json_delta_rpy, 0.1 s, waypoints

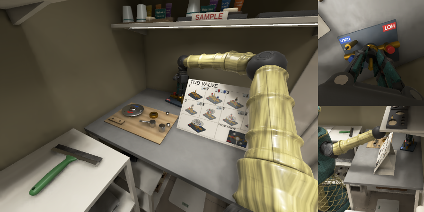R 803 -643 92, 0 0 -100, 97 -24 0, 25. Base. Head -30 31. Camera 128 -47 495, 74 -43 -52, -51 -86 0

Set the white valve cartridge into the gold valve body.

{"arm": {"position": {"x": 0.8, "y": 0.1, "z": -0.9}, "rotation": {"roll": 0.0, "pitch": 0.1, "yaw": -0.5}, "grip": 0.34}, "base": {"forward": 0.2, "left": 0.0, "turn_left": -0.1}}
